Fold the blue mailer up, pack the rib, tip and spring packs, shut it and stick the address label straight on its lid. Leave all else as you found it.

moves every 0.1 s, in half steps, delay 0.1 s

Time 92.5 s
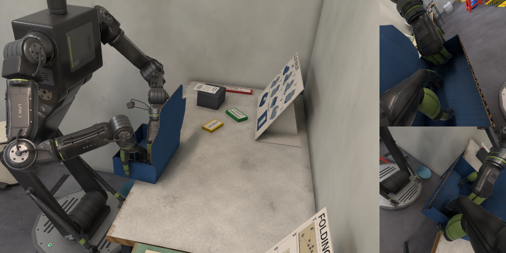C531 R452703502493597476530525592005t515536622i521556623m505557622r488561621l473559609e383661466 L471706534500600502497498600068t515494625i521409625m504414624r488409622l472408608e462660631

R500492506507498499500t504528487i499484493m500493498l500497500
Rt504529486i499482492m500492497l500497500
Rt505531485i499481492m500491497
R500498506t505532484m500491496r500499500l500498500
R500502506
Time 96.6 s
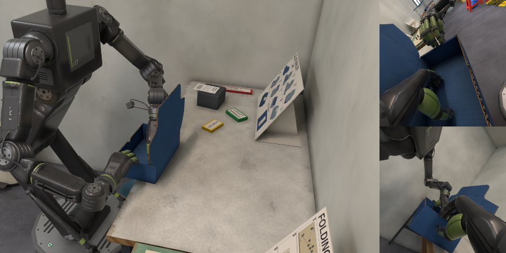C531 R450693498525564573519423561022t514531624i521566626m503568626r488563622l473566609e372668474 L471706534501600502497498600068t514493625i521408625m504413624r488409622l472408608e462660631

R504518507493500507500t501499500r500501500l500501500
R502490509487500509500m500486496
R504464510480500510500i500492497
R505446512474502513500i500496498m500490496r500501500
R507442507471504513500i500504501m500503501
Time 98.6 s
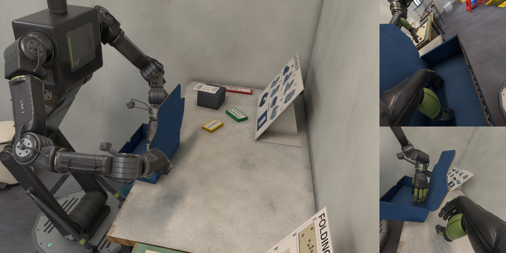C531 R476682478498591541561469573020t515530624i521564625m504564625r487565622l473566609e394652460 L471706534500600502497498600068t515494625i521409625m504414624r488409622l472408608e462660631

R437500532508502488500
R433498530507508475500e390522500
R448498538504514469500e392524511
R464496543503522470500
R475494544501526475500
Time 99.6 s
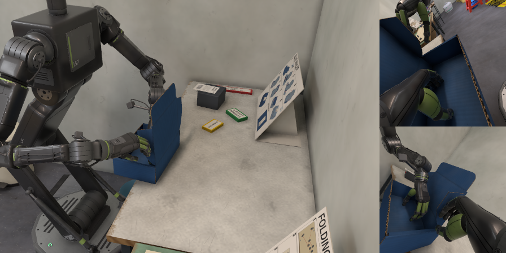C531 R463681498545582535568443547019t515530624i521563625m504564625r488565622l473566609e355664472 L471706534500600502497498600068t514494625i521409625m504414624r488409622l472408608e462661631

R519496548502538487500
R532496544502538487500m500502501
R545498535502538490500i500499500m500503502
R557500527502538493500
R560500519502534496500m501504502
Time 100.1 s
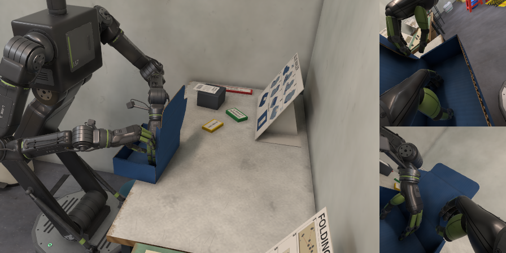C531 R470680508562576517574436520019t515530624i522565626m504562625r488565622l473566609e350674493 L471706534500600502497498600068t514494625i521409625m504413624r488409622l472408608e462661631

R540500512500522497500
R518500505
hold
Rm500503500
Rr500503501
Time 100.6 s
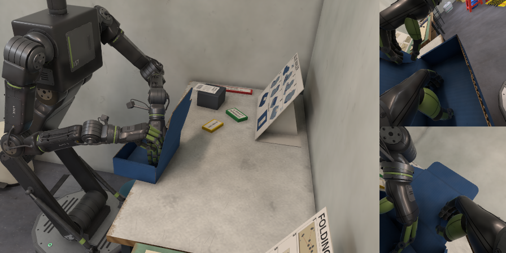C531 R477680510565575509574434510020t515530624i522565626m505564626r488563621l473566609e357680511 L471706534500600502497498600068t514493625i521408625m504413624r488409622l472408608e462661631

R499500501501498501500m499502500e494496484
R470498503500492506500e467484460
R443498505498488510500e445474448
R429496508495484515500e442470447
R431494511496480520500r500499500e453470451
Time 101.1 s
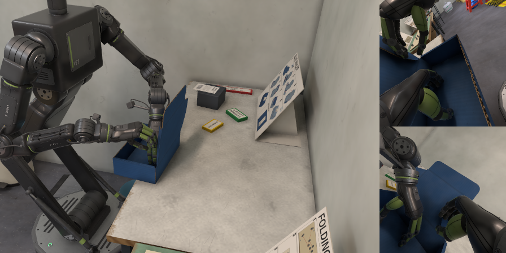C531 R468680511561578512577438515021t515530624i522565626m504566626r488566622l473566609e350677504 L471706534500600502497498600068t514494625i521408625m504413624r488409622l472408608e462660631

R447492516494478524500e477476451
R461492519492478526500m500499500
R468494521490478528500
R474494518492480526500
R485496511495488518500
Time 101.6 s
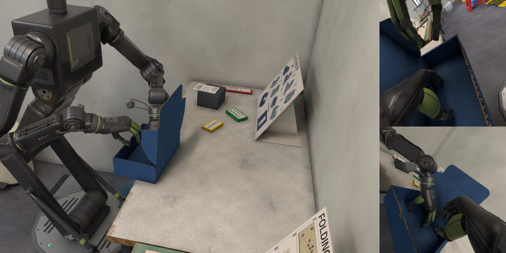C531 R454678515540591516584458534020t515530624i522565625m504565626r488565622l473566609e345671491 L471706534500600502497498600068t514494625i521408625m504413624r488409622l472408608e462660631

hold
R503498500500500500500
hold
R503500500
R504500502500500503500t500492500i499507500m500507500r500507500l500508500 L501518513t501494500i500506501m500503501r500510500l500508501
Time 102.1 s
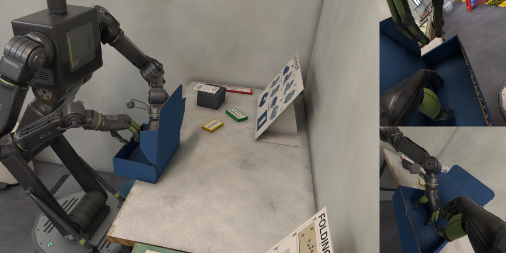C531 R453678515535593515584462538020t515530624i522565625m504565626r488565622l473566609e348671487 L471706534500600502497498600068t514494625i521408625m504413624r488409622l472408608e462660631

R511502509497498508500t500481500i499519500m500519500r500517500l499519500 L500496518t501481499i500513501m500506501l500508501
R518502514494498514500t500475500i500524500m500524500r500523500l499522500 L500466521507498502500t502467495i499521500m500511500l500506500
R520502517491498516500l500515499 L502428514t503462490i499524498m500514499r500503500l499501498
R519500518492498518500r500511499 L501406510t503468488i500522495m500516497r500509500l499508498
R513500515494498514500l501503499 L499424511500502500500t499512504i501501501m500501501r500506500l499503500
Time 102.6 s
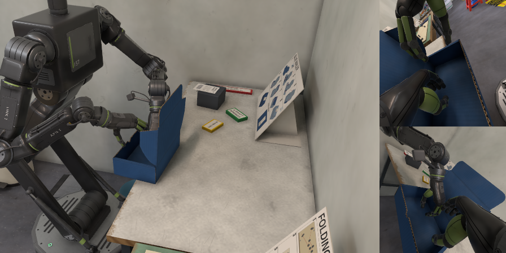C531 R456679518525596511587473541069t515505624i521589626m504589626r488588622l472589609e357673486 L472696537500600505496495600015t517458619i520431624m504425624r488419622l473418610e465658633

Ri500501500l500503499 L498464510t498518508i501499502m500508502r500512500l500508500
R498498504499500501500 L498490504500500500500i500497503m500502502r500511500l500510500
Lt499505502i500503500m500505500r500506500
L499498501t500494499i500504499m500502499r500504500
Lt502480494i500510497m500505498
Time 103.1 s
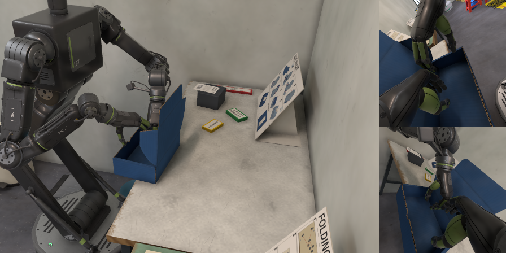C531 R457679519520598509588478542072t515503624i521590626m504590626r488591621l473592608e364674486 L472689538500600505496495600022t515471624i521435625m504433625r488433622l472432609e467655633

R501500504499500501500 L500488506t500496499i500502500m500501500
R505500509497498508500 L501466516497500500500t499507502i500498501m500501501
R509502513495498512500 L505452536493502501500t499513503
R516502515492498515500 L508464568487506501500
R517502519491498516500 L511478593483506499500i500499500
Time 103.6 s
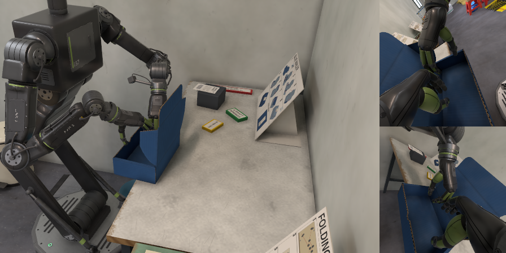C531 R458680520513599507589485543072t515503624i521590626m504590626r488591621l473592608e369675486 L473682543500600501497499600018t515469624i521437625m504435626r488435622l472433609e468653637

R517500519491498516500 L512488603483506499500
R517500519492498518500 L512492603483508502500
R518502517492498518500 L512494603483508502500
R516510512494498514500 L520498597483504502500
R508530506 L541506590487498509500
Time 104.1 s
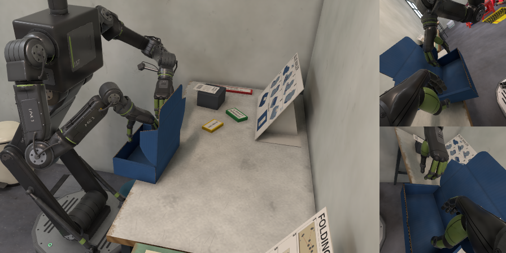C531 R463680525497600498589503545072t515503624i521590626m504590626r488591621l473592608e387674487 L476679570499599484504516599020t515471624i521436625m504436626r488435622l472433609e458645669

R501548501 L564514577489494515500
R497558497500500500500 L582514558489492518500
R499558499 L592510533489494521500
R499556499 L596504499489498521500
R499556499 L587498468490500519500
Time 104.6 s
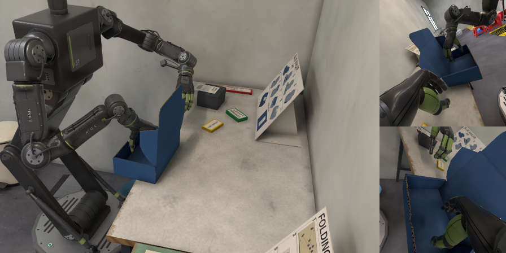C531 R464694526495600497589506546072t515503624i521590626m504590626r488591621l473592608e383676488 L496682585486595473495527596020t515471624i521436625m504436626r488435622l472433609e453640678

R499556499 L558496442492500515500
R497552497 L525496426497502511500
R496542498 L499498421500502508500
R497530500 L487496431500502506500
R496522498 L489498464
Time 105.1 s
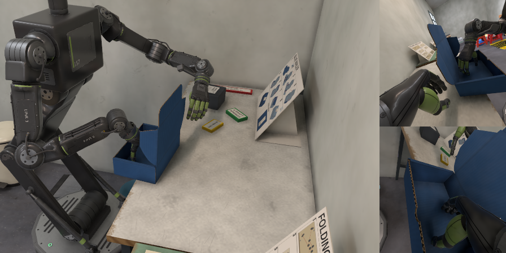C531 R464706526497600498589504546071t515503624i521589626m504588625r488591621l473592608e377677490 L505682568473591468493531595020t515471624i521436625m504436626r488435622l472433609e464647658

Rm500503501 L496500490
Ri500502500
Rm500504501
hold
Rm501505501
Ri499503500 L503500497
Rm501505501
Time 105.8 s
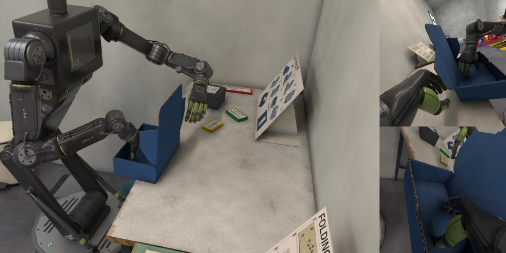C531 R464706526498600499589502546071t515503624i521589625m504588625r488591621l473592608e376677490 L504682566473591468493531595020t515471624i521436625m504436626r488435622l472433609e465648655

Rt499500500m500506501
Ri499503500
Rm501507501
Rm501507501 L500500500
Ri499504499 L474500510496498498500
L441500524490498495500e457504563
Ri499504500m500507502 L430500520484494488500
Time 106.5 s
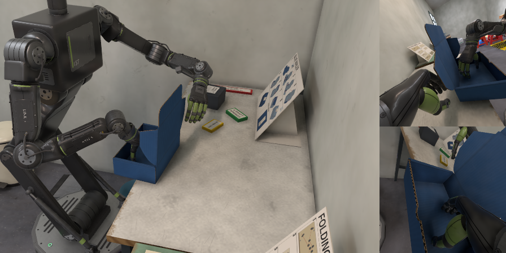C531 R464706526498600499589502546071t515503624i521589625m504589625r488591621l473592608e376677490 L503682566474591467493532594020t515471624i521436625m504436626r488435622l472433609e464648657

Rt499500501i500501501m500507502 L436500504478488482500
Ri500499501m499508502 L444498489478480479500
Rt499501501 L454498482483474481500
Rt499499500i501502500m499507502 L463498477487470482500
Rt500508500i501496500m500501501 L467498473489468485500
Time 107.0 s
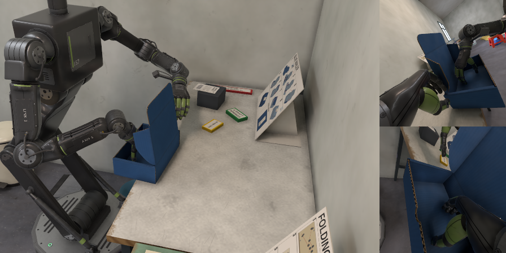C531 R464706526498600498589502546073t515503625i520592626m504589625r488591621l473592608e376677490 L488682567495587451486548586019t515471624i521438625m504436626r488435622l472433609e449651673

Rt501519499i501490500m500496500 L469494469488470487500e457530501
Rt502531497i500484500m500493500 L474494465488472489500i501497501e432570475
Rt502528497m500494500 L479496462491470490500e408594448
Rt501514498i500488500m500497500 L484498458492466491500i501497501e387604419
R493520495t500499500i500494500m500502500 L491498451493462493500e378598392
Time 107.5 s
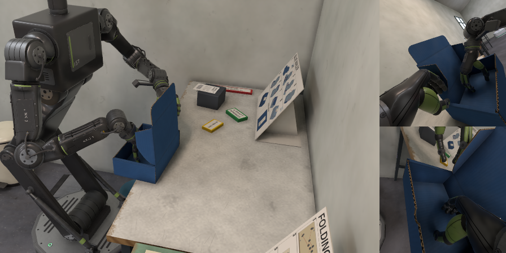C531 R464706526498600498589503546050t515521624i520588625m504584625r488591621l473592608e377677490 L482681559520581445470559575019t515471624i521436625m504437625r488435622l472433609e433663671

Rt499478502i501500500m500504501r500496500l500497501 L504500448495460494500i500499500
Rt499474501i501504500m500508500r500499500l499500500 L518500446496460496500i499501499m501496500
Rt499470501m499509501l500501500 L533502444496460498500e422540360
Rt498470499i501504500m499509500r500502500 L537502448497464497500m500496501e450520381
Rt499475498m499506501 L523502466499478499500m500496501e475508431
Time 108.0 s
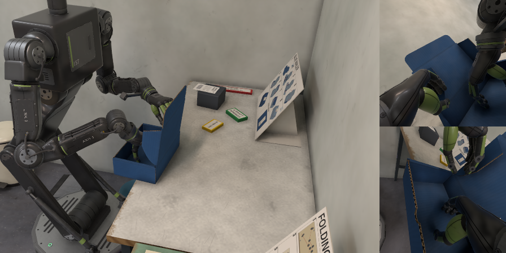C531 R464706526498600498589503546060t516514624i521588625m504589625r488590621l472592608e377677490 L485680547542576451450565558019t515471624i521436625m504437624r488436622l472433609e406681639

Rt499490498i501503500m499505501 L509502486m500498501e493502474
Rt500506501i501501501 Lm500498501r500497501
Rt500511502
Rm499503502 Lr500496500
Rt501506500 L500502503501502501500
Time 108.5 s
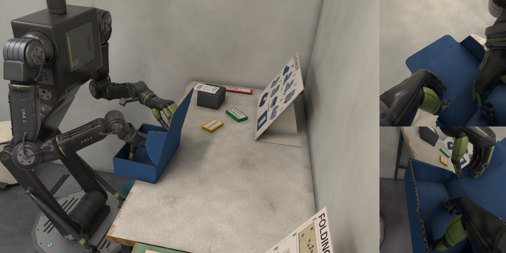C531 R464707525499600499589502546080t514497624i520592626m504592625r488591621l473592608e375677490 L487680543547575454446566552021t515471624i521436625m504435625r488437621l472433609e403682630

Rt501507500i502499500m499502501 L476500519504508504500r499496501e512496549
L453498534510512508500m499500500e520490582
Rt500506501m499501502 L440496541512516511500r500500501
L440494535515518514500m500501500r500502500
Rt500506501i501499500 L449494519520520517500
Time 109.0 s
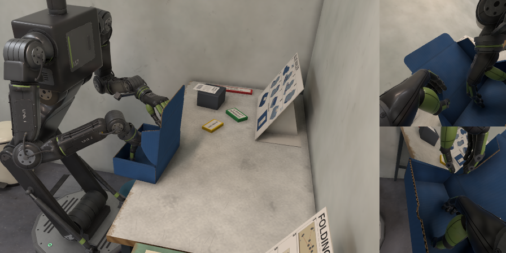C531 R464706525499600499589502546075t515502624i521591625m504591625r488591621l473592608e376677490 L478680549541580455447560560021t515471624i521436625m504434626r487433622l472433609e405680644

L459494508523522517500m500501500
L464492502525522518500
Rt501505500i500499500m500501502 L472494501520520517500
L484496501512512511500
Rt501505500i499499500
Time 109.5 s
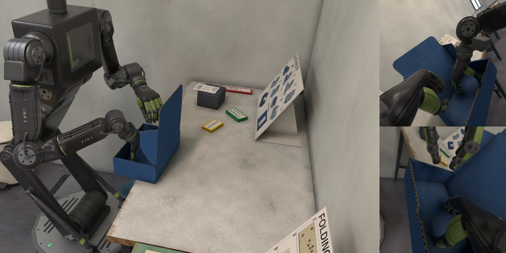C531 R464706526498600498589502546073t515503624i522590625m504591625r488591621l473592608e376677490 L465678553521592466453540579020t515471624i521436625m504435626r487435622l472433609e417678649

hold
Ri499500500
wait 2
Rt501503501 L504500499
hold
Rt501502501
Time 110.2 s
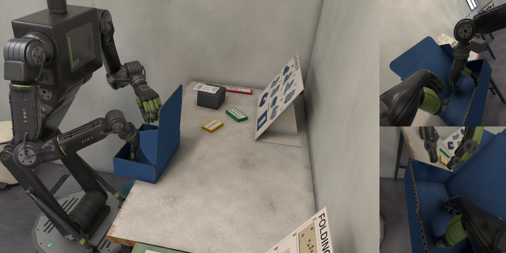C531 R464706526499600498589502546071t515505624i521590625m504590625r488591621l473592608e376677490 L465678553519593467453538580020t515471624i521436625m504435626r487435622l472433609e419678649

Rt501502500
hold
Rt501501500 L503502497
R496510496500502506500t501501500 L508518485507494505500
R497494494501506504500m500503501 L513542467515486511500
R498486489501510499500t500499500 L517558453521482514500
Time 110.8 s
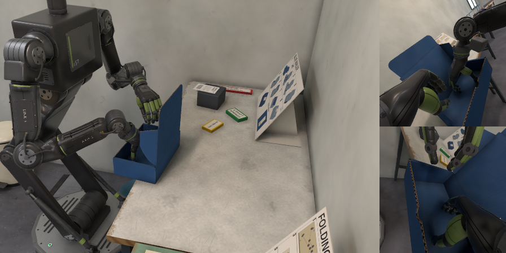C531 R464706526498600498589502546071t515505625i521590625m504591626r488591621l473592608e376677490 L465680552518593469452536580020t515471624i521436625m504435626r487435622l472433609e419679647

R501482483503516489500m499500500 L517564450521482514500e519508432
R500486482505518485500t499498500m500498499 L519560459515486511500e541496465
R498490483507520483500 L523558471508490506500e545492487
R499492484507520483500 L526556484504494502500e527496497
R501494483505518482500 L530554489
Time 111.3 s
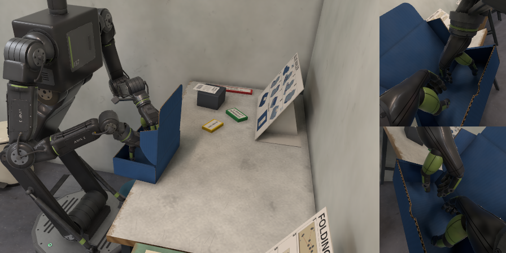C531 R464703521508600502594492533072t515504625i521590625m504591626r488591621l473592608e369677491 L470696541511598486438518576020t515471624i521436625m504435626r487435622l472433609e425680633

R524496481504510486500 L543536488500498500500
R556498482e544504501 L562514485500496500500e541488482
R580498482500496500500e577502496 L576500483500494500500e563480484
R586500482500492500500 L580498484499494501500e562478482
R583498482500492500500 L579498486497494500500e552480477
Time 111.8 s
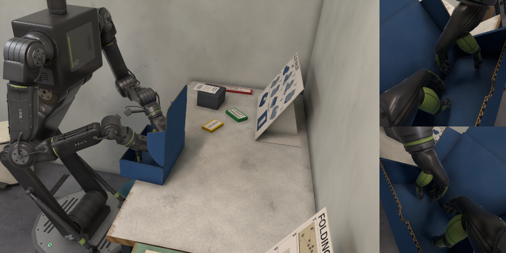C531 R475703517517599504595483526072t515503625i521590625m504591625r488591621l473592608e373678493 L484704537511599487435517574020t515471624i521436625m504435626r487435622l472433609e435678630

R580496482500494500500 L573498483499494499500e558474480
R580496482499496499500 L573496483500494500500r500500499e559470479
R579498483499494499500 L573496485500494500500e548472473
R554498492499492501500 L537476493499496499500
R520498504497490508500 L484448506
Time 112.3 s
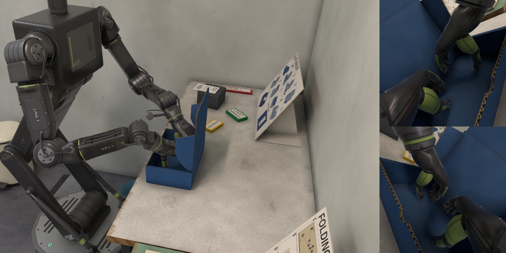C531 R497703512516599505593483532072t515503625i521590625m504591625r488591621l473592608e394674490 L505705533511599488431517570020t515471624i521436625m504435626r487435621l472433609e449671624

R496500514494488511500 L450424516496500496500
R492500515494486511500 L445414523492500491500
R493502517494486511500 L450410526488502487500
R496502514494488511500 L456404529482502483500
R498504515495488512500 L462400529480502481500
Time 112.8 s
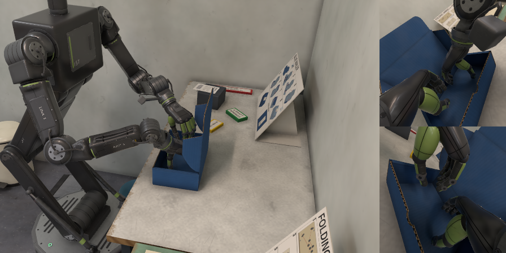C531 R499704514506600502590494543072t515503625i521590625m504591625r488591621l473592608e402671489 L497686536518597482432525569020t515471624i521436625m504435626r487435621l472433609e447672629

R495504515495486512500 L465398526478504479500
R496508514495488510500 L486398518480504481500
R497512511495492507500 L518402505482502483500e534482502
R497516505498496504500 L547410490485502486500
R497518503500498503500 L563420481488500489500
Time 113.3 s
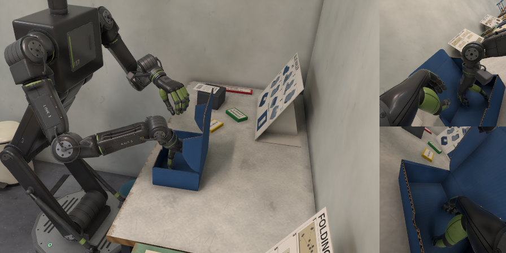C531 R498706517497600497585504552072t515503625i521590625m504591625r488591621l473592608e408668489 L493659540534587464440549564020t515471624i521436625m504435626r487435621l472433609e448671635

R496520501 L550444484492500494500
L522476494
R493520501i500502500 L504496502499500499500
Rm500503501
hold
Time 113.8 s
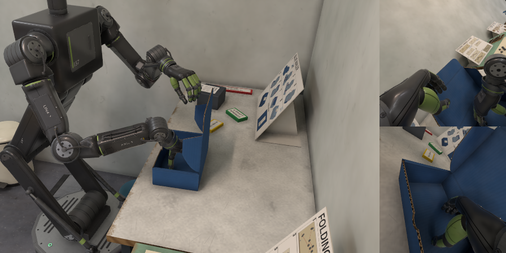C531 R498706517498600499585503553070t515503625i521589625m504588625r488591621l473592608e408668489 L503647537538583459443556561020t515471624i521436625m504435626r487435621l472433609e456666631

Ri500503500m501504501 Lt507497500i501493502m500498500
Lt531483496i502471500m500488503r500492503l500498500
Rt501500499m501505501 Lt547465482i504441488m500457503r498468503l496488500
Ri500504500 Lt543449466i505433473m500428488r496440491l491468494
L500498500t516444457i503455476m501432478r496433475l489458485
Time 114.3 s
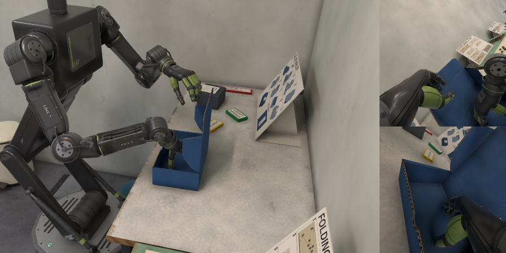C531 R498706517498600498585503553070t515504625i521589625m504589625r488591621l473592608e408669489 L503647537538583459443556561029t545457621i523406625m503420629r487424624l471429610e456666631

Rm501505501 Lt495457464i502479483l491460478
Ri500504500 Lt489477481i501492492l497478484
Rt500500501m501505502 Lt490491494m500491491r500493493l500489490
Rm501506502 Lt494497499i500497497l500495495
Ri500504500 L522502494499498499500i500499499r500498498
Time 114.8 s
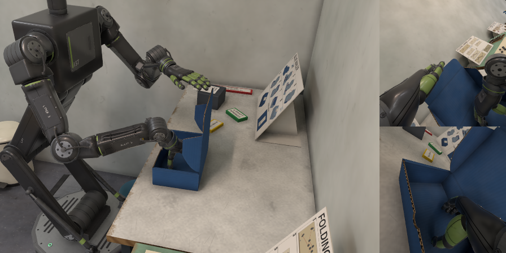C531 R498706517498600499585502553071t515503624i521590625m504589625r488591621l473592608e407669489 L503647537538583459443556561029t560398574i527357598m504351607r483357599l461381589e456666631

Rt499500500i500501500 L553508484496496496500
Ri500498500 L572510475493496493500
Ri500497500m500507502 L574512474492496494500
Rm500508502 L549522483493496495500
L517540495
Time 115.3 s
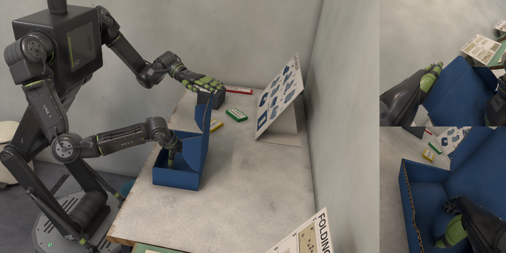C531 R499706517498600498585502553072t515503624i521592625m504588625r488591621l473592608e407669489 L517649532542580457444560557030t555396574i527356597m504346602r483355597l460377585e458665627

Rm500509502 L491542502
Ri500499500 L481530506
Rm500510502 L476526506
Rm500510501 L473530506
L474538504r499501501
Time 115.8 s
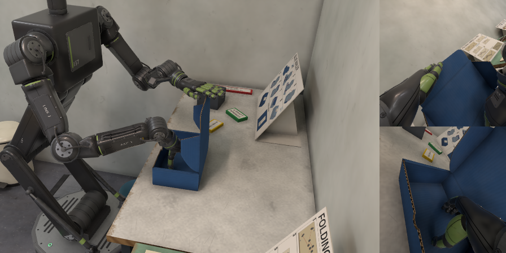C531 R498706517498600498585502553072t515503624i521590625m504589625r488591621l473592608e407669489 L516656533545578456445563555030t555396574i527356597m504346602r483354597l460376584e453668629

L480548502
L487560501r499502502
Rm501508501 L494572500
L500586497501500510500m500501501l502503504
Rt501500500m502507502 L509592495498500507500r499502503
